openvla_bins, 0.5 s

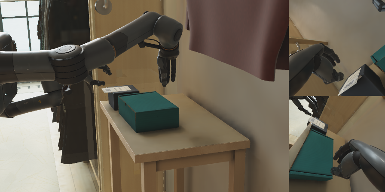R 69 -55 1474, 2 95 32, 5 -32 95, 22, tips 16 28 124, 25 66 125, 6 66 125, -14 66 121. L -163 -76 1728, 74 33 59, -47 88 9, 30, tips 17 -23 124, 26 -71 125, 6 -70 124, -15 -70 121. Base. Camera 511, -3 -96 -26

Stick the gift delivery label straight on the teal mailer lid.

128 128 128 128 128 128 59 128 128 128 128 128 128 128 128 128 128 128 128 106 167 128 134 119 125 80 128 128 128 128 128 128 128 128 128 128 128 128 128 128 128
